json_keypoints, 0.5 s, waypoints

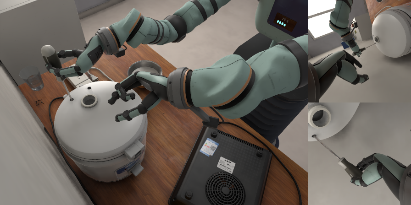R 749 -265 394, 70 -70 -10, 70 71 -4, 23, tips 12 20 105, 19 55 106, 4 56 105. L 723 -45 427, 85 -25 -47, 28 96 0, 15, tips 13 -20 104, 13 -59 105, 5 -37 62. Camera 834 185 778, -39 -45 -80, -76 65 1
{"right": {"points": [664.4, -180.6, 406.1, 733.6, -280.3, 394.9, 764.1, -249.6, 393.3], "thumb": [12.1, 19.6, 104.8], "index": [19.2, 55.4, 105.6], "middle": [4.4, 55.5, 105.1]}, "left": {"points": [621.1, -15.5, 483.3, 727.8, -28.5, 427.1, 717.8, -62.4, 427.2], "thumb": [12.8, -19.9, 104.4], "index": [12.6, -59.0, 105.0], "middle": [5.0, -36.8, 62.5]}}

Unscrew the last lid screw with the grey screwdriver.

{"right": {"points": [632.8, -220.4, 402.3, 736.9, -280.9, 391.7, 748.1, -254.8, 391.1], "thumb": [16.5, 37.6, 100.5], "index": [19.1, 45.3, 102.7], "middle": [4.5, 49.2, 102.8]}, "left": {"points": [622.1, -16.4, 483.1, 728.8, -29.2, 426.8, 718.8, -63.5, 426.8], "thumb": [13.0, -19.9, 104.4], "index": [13.2, -58.9, 105.5], "middle": [4.9, -36.2, 62.0]}}
